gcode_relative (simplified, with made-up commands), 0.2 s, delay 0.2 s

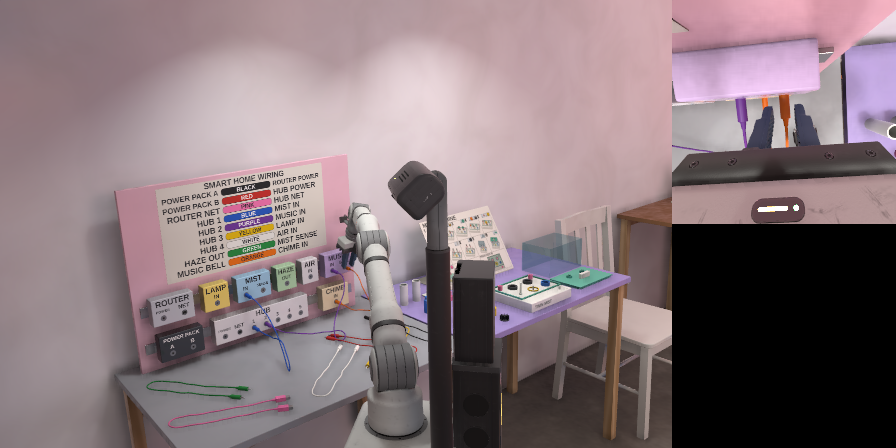R 361 -719 963, 30 -23 -93, -63 -77 -1, 24. Base. Camera -231 1455 1691, 27 -93 -25, -96 -26 -6

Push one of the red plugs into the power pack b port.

G91 G1 X-8.7 Y38.0 Z5.7 A-0.3 B-0.1 C1.0 S18.1
